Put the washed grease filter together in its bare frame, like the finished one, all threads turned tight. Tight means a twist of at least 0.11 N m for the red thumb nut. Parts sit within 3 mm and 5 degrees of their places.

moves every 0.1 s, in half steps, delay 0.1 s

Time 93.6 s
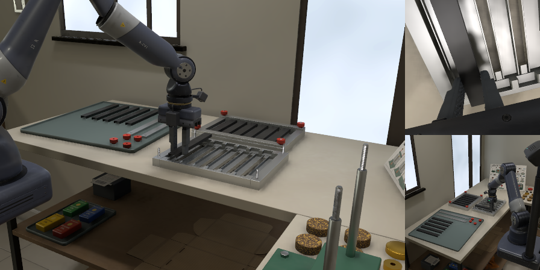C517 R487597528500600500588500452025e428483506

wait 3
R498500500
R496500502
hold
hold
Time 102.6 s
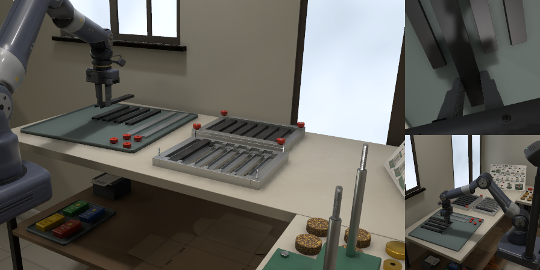C517 R419588617500600500590500456025e396488545

R569498411
R567498413
R567498415500502500500
R567498413
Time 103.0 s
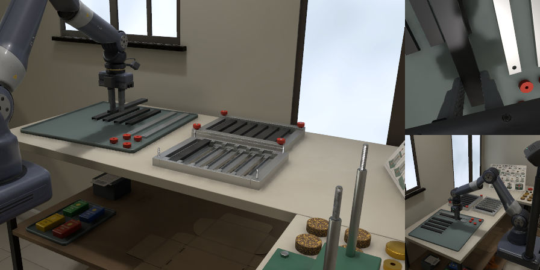C517 R434588598499600500590501455025e403482534

R569498411498502498500
R569498411498502498500
R567498415
R567498415500502500500
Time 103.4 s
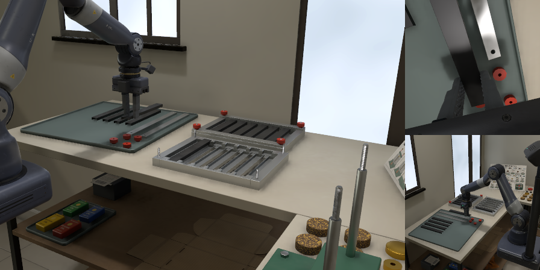C517 R451588578500600500589500454025e408479525

R567498413
R567498415500502500500
R567498415
R567500413
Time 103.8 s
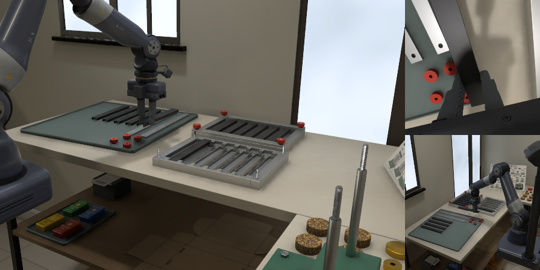C517 R464588562499600500588501453025e414478517

R569498413500502498500
R569498415
R567498415
R567502415498502500500
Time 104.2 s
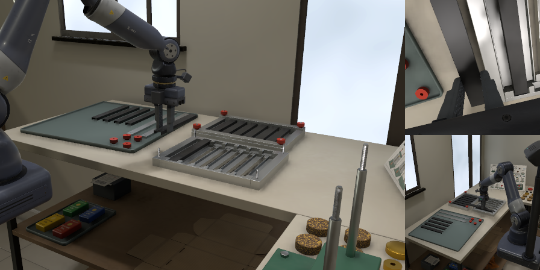C517 R479588543500600501588501452025e421479509

R565506415
R559520425
R549536439
R530542462
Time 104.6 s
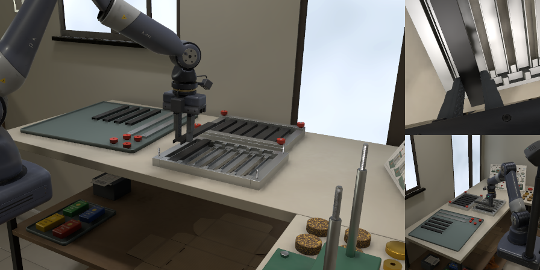C517 R493591526499600500587501451025e430484504

R512538482
R502522496
R498508500
hold
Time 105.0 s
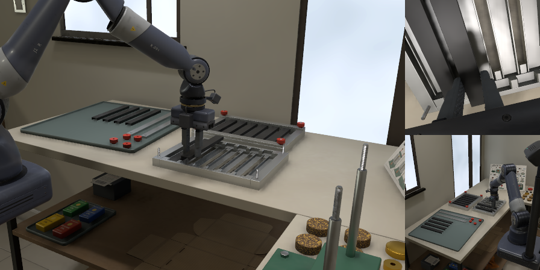C517 R496598523500600499587500451025e433486504

hold
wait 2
R498498500
R496500502
hold
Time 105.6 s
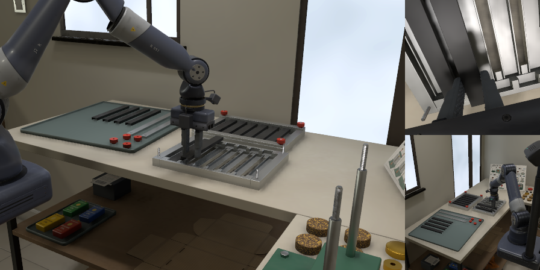C517 R496598523500600499587500451025e433486504

hold
hold
R500500498
R500504500
R500508500
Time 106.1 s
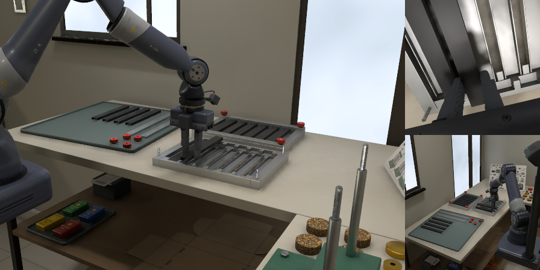C517 R496599523499600499587500451025e433487504

R500508500
R500508500
R498510500
R498510500
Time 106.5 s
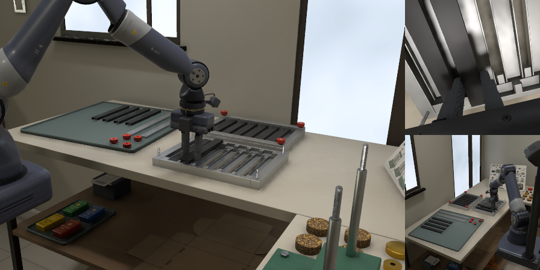C517 R496601523500600499587500451025e435488504

R498510498
hold
hold
hold
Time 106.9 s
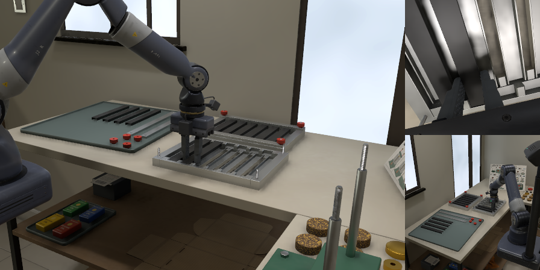C517 R496602523500600499587500451025e435488504

R500498500500500500510
R500500500502500500505
R498500500
hold
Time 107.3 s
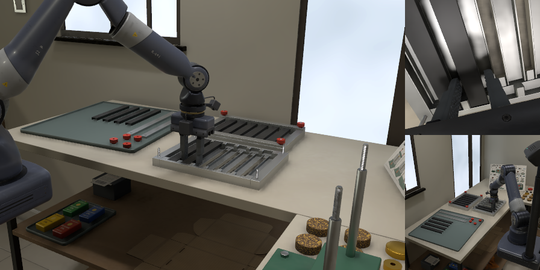C517 R496602523499600500587501451030e435488504

R498492500
R498472502
R492452510
R476438530
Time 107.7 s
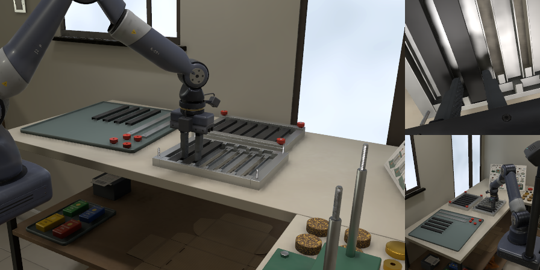C517 R495597524500600500587501451030e432486504

R459440550498500500505
R443458569
R433480581500498500500
R431494585
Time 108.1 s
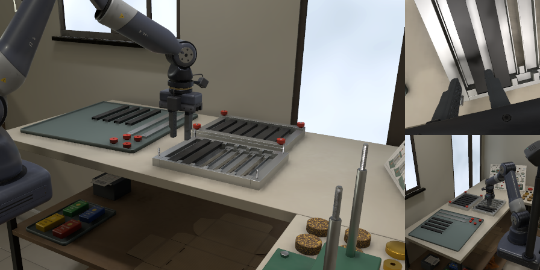C517 R482588540500600500588500452035e422480509

R431498585
R429500587
R429500587500498500500
R431498585
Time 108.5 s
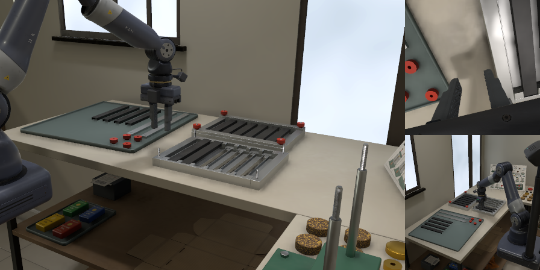C517 R467588559500600499588499453035e415478516

R431498585502498500500
R431500585
R431500587502498502500
R431500585500496502500
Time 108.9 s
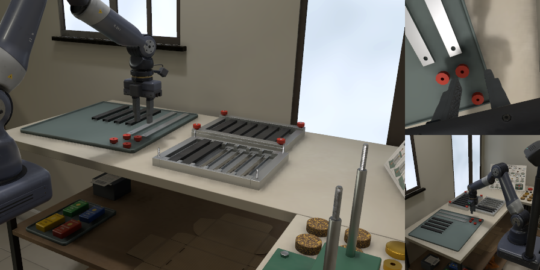C517 R454588576500600500589500454035e409479524

R429500585
R429498587
R433498585502498500500
R431500585
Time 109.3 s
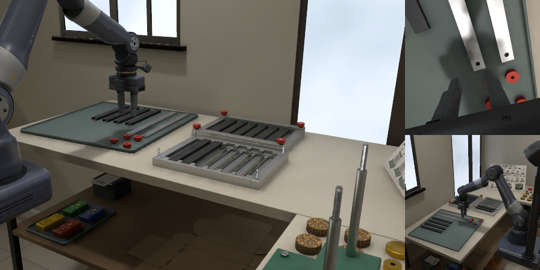C517 R436588597500600499590500455035e403482534

R431500585
R431498585502498500500
R433498585
R431500585500498500500
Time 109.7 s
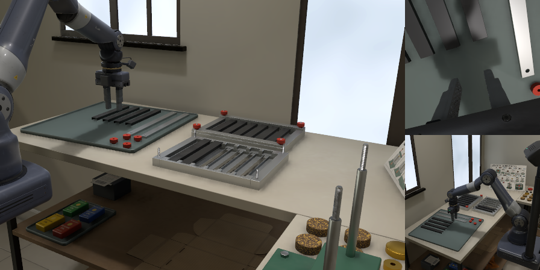C517 R421588616500600500590500456035e397488544

R431500585
R435502579
R443506569
R457512552
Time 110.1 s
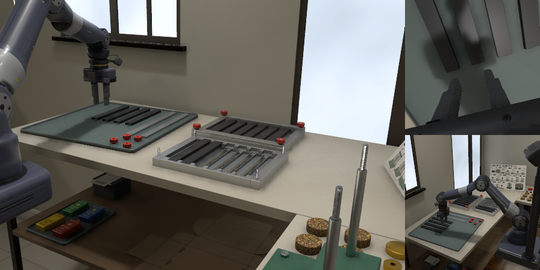C517 R407589632500600499590499457035e391498555

R474514532
R490508512
R498502502
hold
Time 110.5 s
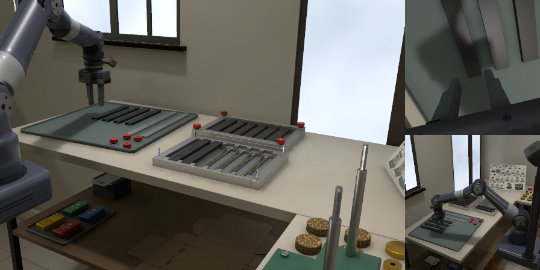C517 R405591635500600500590500457035e390501558

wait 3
R502496496
R502496494
hold
hold
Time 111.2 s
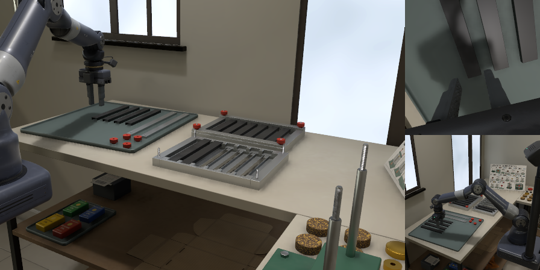C517 R405591635500600500590500457035e390501558

R502502500
R508522514
R514544526500498500500
R512556520
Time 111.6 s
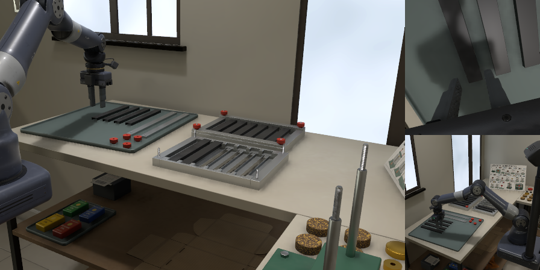C517 R407597639500600499591500458035e391506561

R506552506
R502534498
R500512498
R500502498
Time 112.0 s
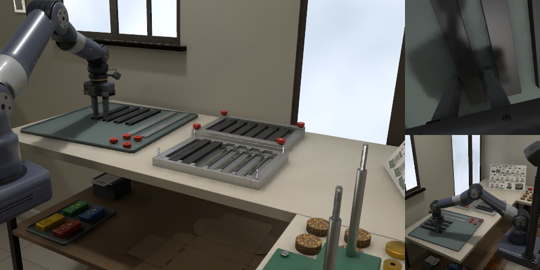C517 R408604639500600499591500458035e392511564

R500500498
R500498498502500500465
R500498498
hold
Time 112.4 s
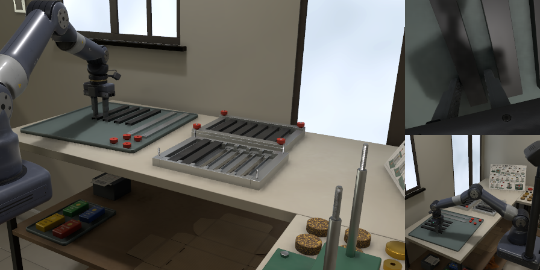C517 R408604639500600500591500458027e392510564

hold
hold
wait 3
R502476496
R506452492
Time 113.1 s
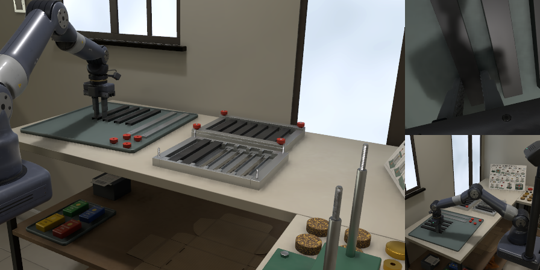C517 R408601639500600500591500458025e392510563

R516432478
R530430460
R547446438500502500500
R561470421
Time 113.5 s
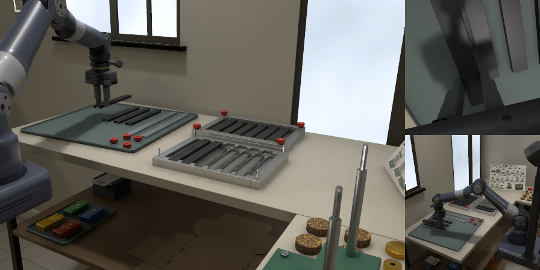C517 R414589632500600500590500457025e394499555

R567486413
R567494413
R565498413498502500500
R565498413
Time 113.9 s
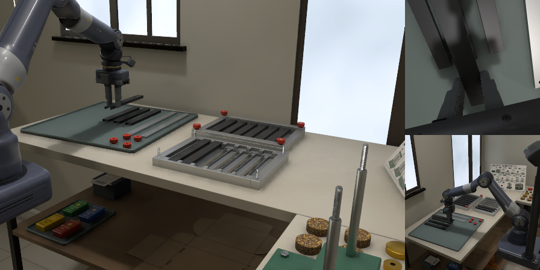C517 R430588611500600500590500456025e400489545

R567498413500502500500
R567496413
R565498415500502500500
R565498413
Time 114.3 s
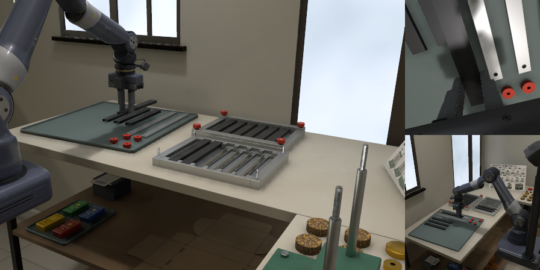C517 R445588593499600500589501455025e406484534

R565498413
R567498413500502500500
R565498415
R565498415
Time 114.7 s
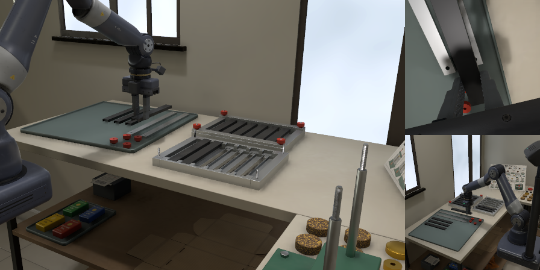C517 R458588577499600500589501454025e412481525

R565498415498502498500
R567498415
R565498415500502500500
R565500413500502500500
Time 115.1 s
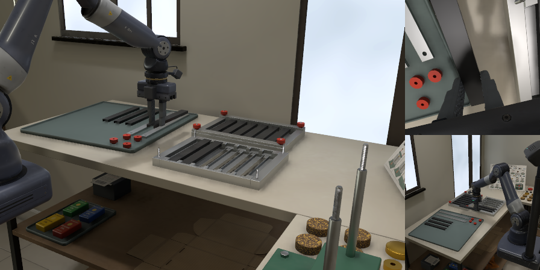C517 R474588556499600500588501453025e418480517

R565500415
R565498415500502498500
R567498413
R565500413500502500500
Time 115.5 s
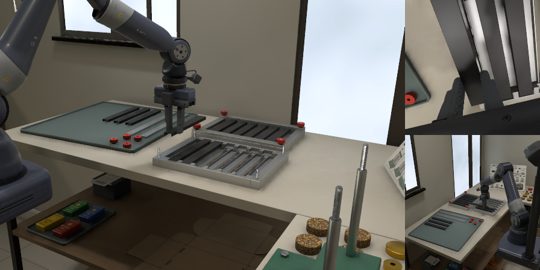C517 R489588538500600500588501452025e424481510

R565500415
R563504419
R557520427
R547536438
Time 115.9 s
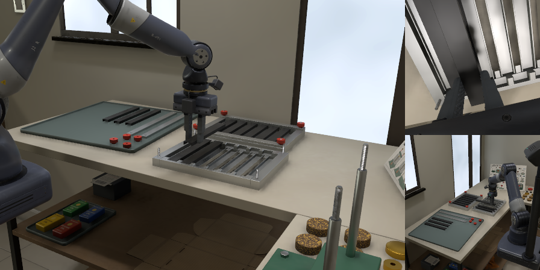C517 R501590523499600500587501452025e433486503

R528542462
R512538482
R502522496
hold
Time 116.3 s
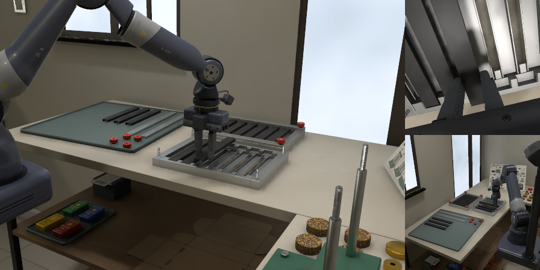C517 R505598518499600500587500452025e438490501

hold
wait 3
R496500502
hold
hold
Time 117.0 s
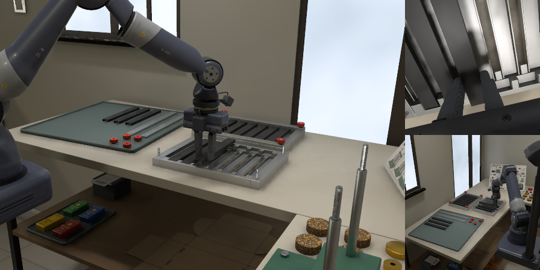C517 R504598518499600500587500452025e438490501

R498498500
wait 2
R500500500500502500500
R500504500
R500508500
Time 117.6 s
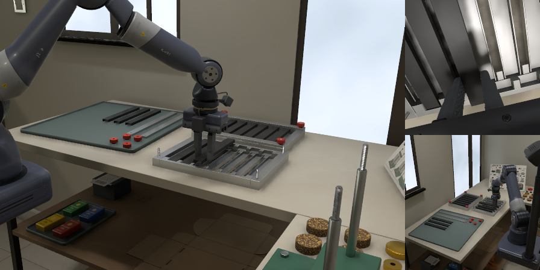C517 R505598518499600500587500451025e438490502

R498510500
R498510498
R498510498
R498508500
